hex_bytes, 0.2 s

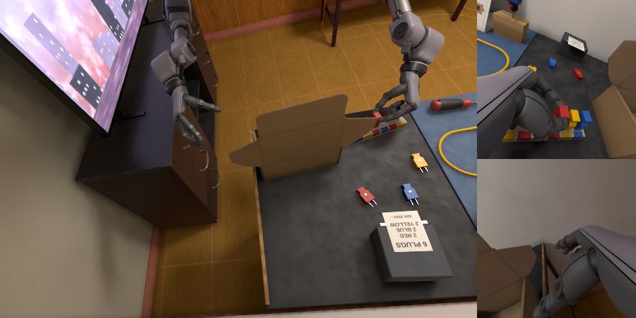R -197 516 454, 77 53 -37, -41 -3 -91, 96, tips 15 -12 123, 26 105 124, 5 106 125, -16 106 122, -40 102 103. L 300 630 495, -79 57 -21, -37 -18 91, 6, tips 15 -31 124, 22 -60 125, 5 -45 62, -12 -43 55, -28 -40 51. Base. Camera 700, -17 83 53, 98 20 0

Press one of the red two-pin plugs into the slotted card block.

800800800800800800000800800800800800800800800800800800800800800800800800800800800800FFF7F78158028007EC803800800800800800800800800800800800800
